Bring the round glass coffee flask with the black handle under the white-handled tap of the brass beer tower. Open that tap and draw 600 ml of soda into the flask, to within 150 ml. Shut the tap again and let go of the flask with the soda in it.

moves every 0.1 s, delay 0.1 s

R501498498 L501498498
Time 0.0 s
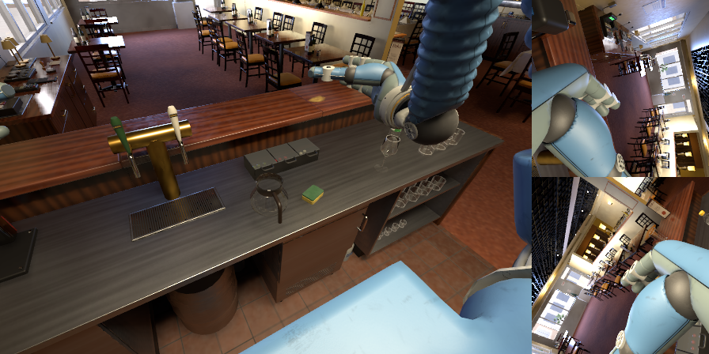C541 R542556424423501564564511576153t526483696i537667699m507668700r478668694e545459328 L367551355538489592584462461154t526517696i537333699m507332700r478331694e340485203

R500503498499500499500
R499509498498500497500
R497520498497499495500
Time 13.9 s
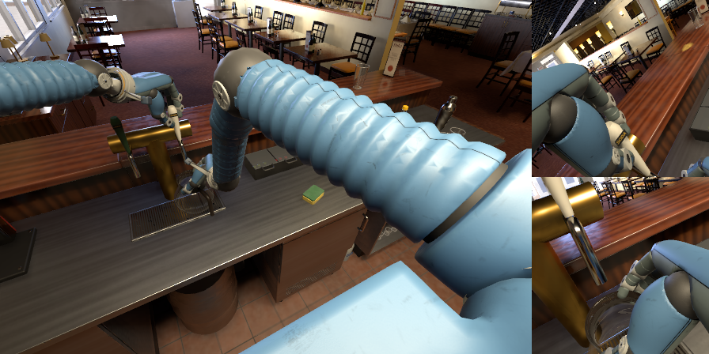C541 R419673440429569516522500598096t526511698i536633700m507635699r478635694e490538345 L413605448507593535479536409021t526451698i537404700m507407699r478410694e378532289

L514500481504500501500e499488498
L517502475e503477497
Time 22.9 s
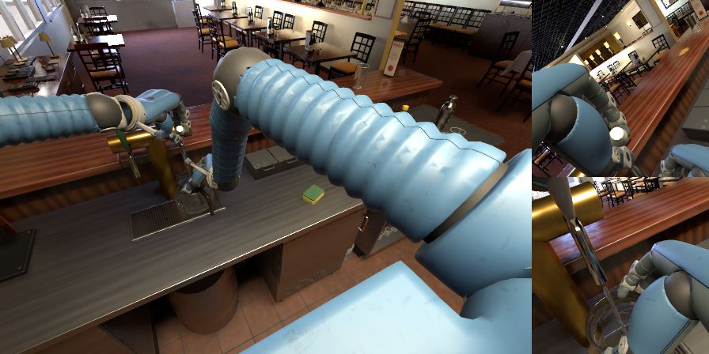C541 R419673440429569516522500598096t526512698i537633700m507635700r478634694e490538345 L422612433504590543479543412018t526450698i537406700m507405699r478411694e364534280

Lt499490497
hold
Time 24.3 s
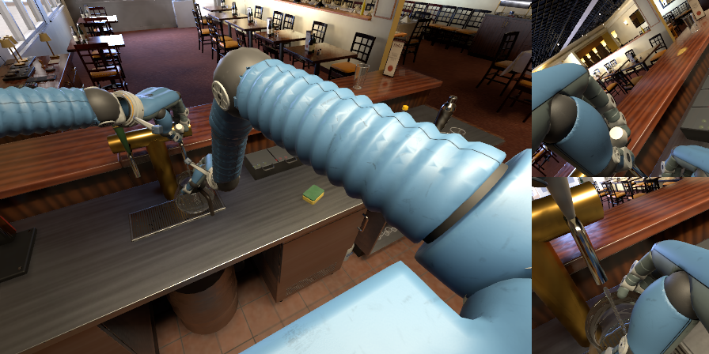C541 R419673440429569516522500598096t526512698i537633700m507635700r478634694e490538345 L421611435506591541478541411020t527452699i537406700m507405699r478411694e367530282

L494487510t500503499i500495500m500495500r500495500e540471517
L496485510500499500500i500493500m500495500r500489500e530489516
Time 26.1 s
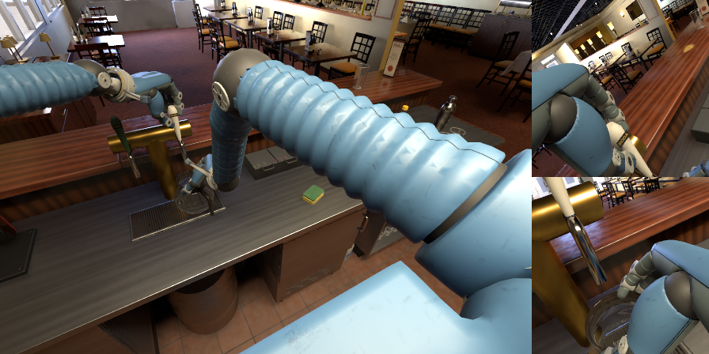C541 R419674440429569516522500598096t526512698i537633700m507635700r477634694e490539345 L412605450508593535480536409033t528456698i537398700m507398699r478397694e379534290

Lt497491498
Lt497491498
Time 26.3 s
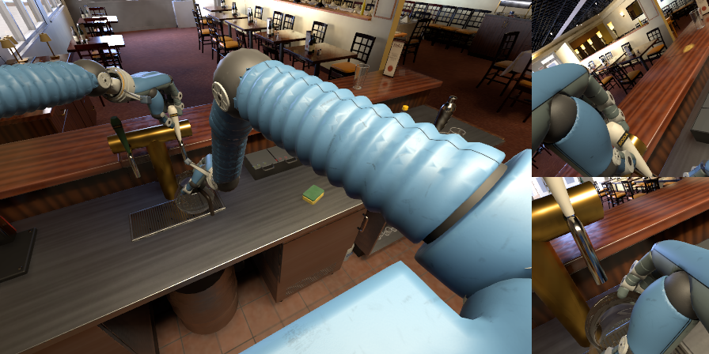C541 R419674440429569516522500598096t526512698i537633700m507635700r477634694e490539345 L412605450508593535480536409032t527456699i537398700m507398699r478397694e379534290

Lt497491498
Lt497491498
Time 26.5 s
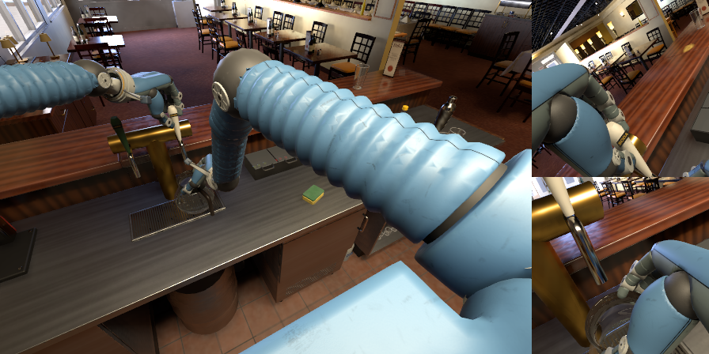C541 R419674440429569516522500598096t526512698i537633700m507635700r477634694e490539345 L412605450508593535480536409032t527456699i537398700m507398699r478397694e379535290

Lt497490498
R501498499t501508500i500495499 Lt497494498i500496500m500496501r500497500
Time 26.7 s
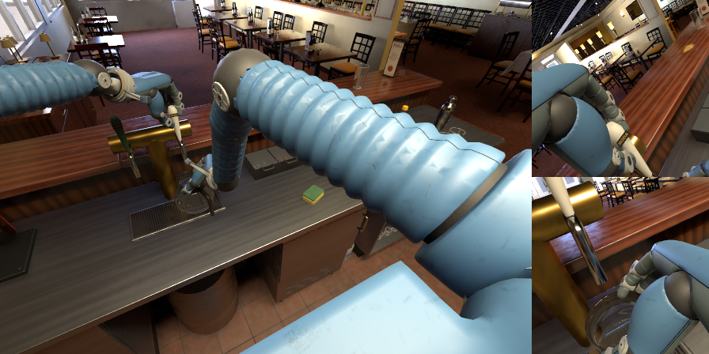C541 R419674440429569516522500598096t526512698i537633700m507635700r477634694e490539346 L412605450508593535480536409032t527456699i537398700m507398699r478397694e379535290

Rt501503500i500498500m500499500 Lt496503498i500488500m500488501r500488500
Rt500499500i500501500m500501500r500501500 Lt496515498i500481500m500482500r500481500
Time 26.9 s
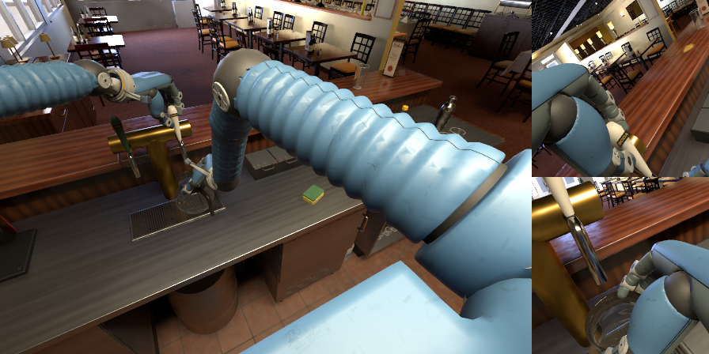C541 R419674440429569516522500598096t526511698i536633700m507635700r477634694e490539346 L412605450508593535480536409035t527456698i537396700m507395700r478395694e379535290

Rt500498500i500502500m500502500r500502500 Lt497526498i500476499m500477499r500482500
Rt500498500i500503500m500504500r500504500 Lt501525500i500482500m500482500r500483500
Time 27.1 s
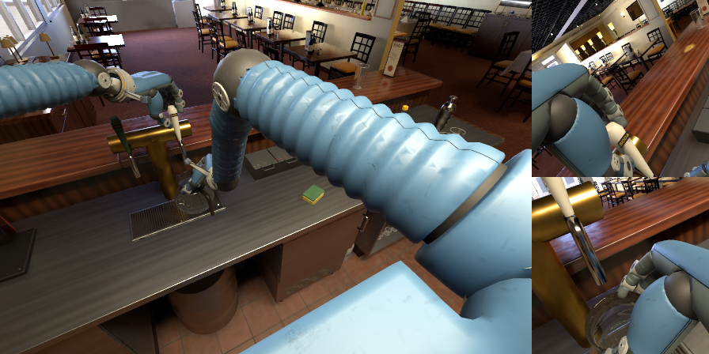C541 R419674440429569516522500598100t525509698i536634700m507636700r477635694e490539345 L412606450508593535479536409066t523470697i537378700m507378699r478378694e379535290

Rt501497500i500505500m500505500r500505500 Lt503512501r500489500
Rt501490500i500513500m500511500r500513500 Li500497500
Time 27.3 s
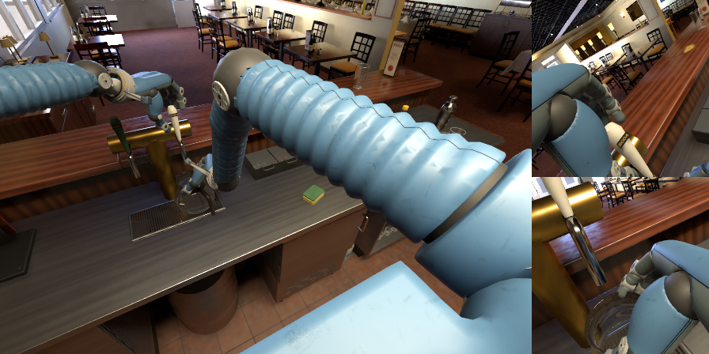C541 R420673440429569516522500598104t526508698i537637700m507639700r477638694e490538345 L413606450508593536479537409089t525483697i537369700m507369700r478369694e379535290

Rt501482500i500520500m500518500r501518500
Rt500486500i500517500m500516500r501516500
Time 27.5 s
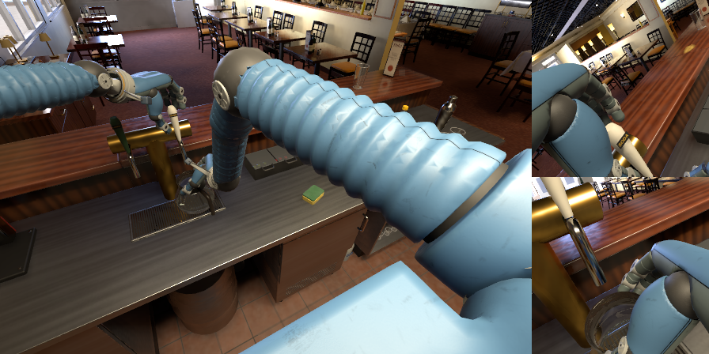C541 R419673440429569516522500598117t526501698i537645700m507645700r477646694e490538345 L413605450508593536479537409089t526483698i537368700m507368700r478368694e379534290

Rt500494500r501510500
hold
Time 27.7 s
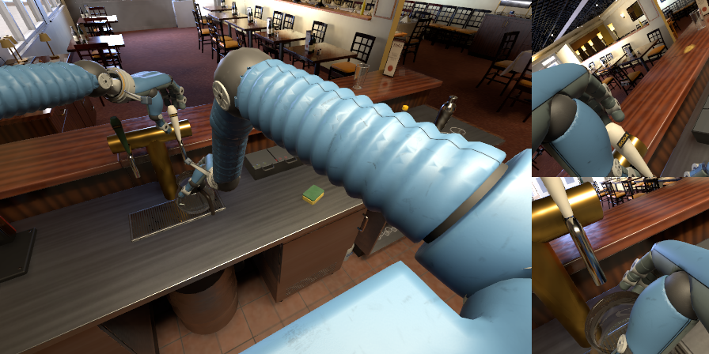C541 R419674440429569516522500598140t526491698i537657700m507657700r478657694e490538345 L413605450508593536479537409089t526482698i537368700m507368700r478368694e379535290

L503497495
L504497494
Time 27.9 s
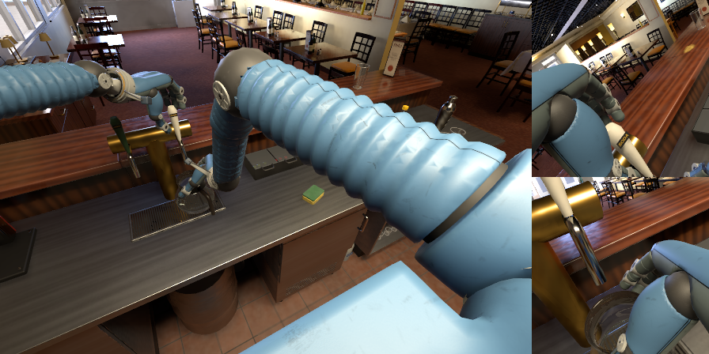C541 R419674440429569516522500598141t526491698i537658700m507658700r478659694e491538345 L413606450508593536479537409089t526482698i537368700m507368700r478368694e379535290

L504497493
L504497493500499501500
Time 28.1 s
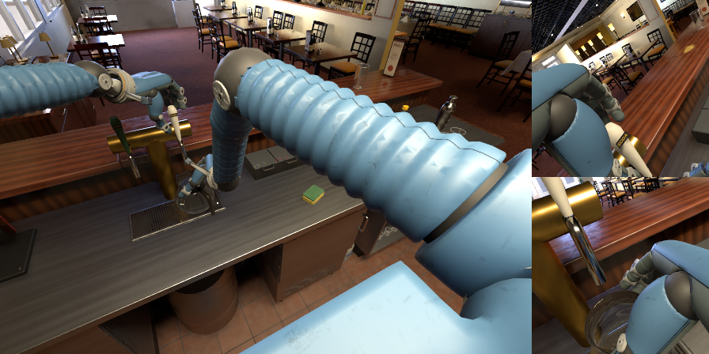C541 R419674440429569516522500598141t526491698i537658700m507658700r478659694e491538345 L413606450508593536479537409089t526482698i537368700m507368700r478368694e379534290

L503493493
L502488494
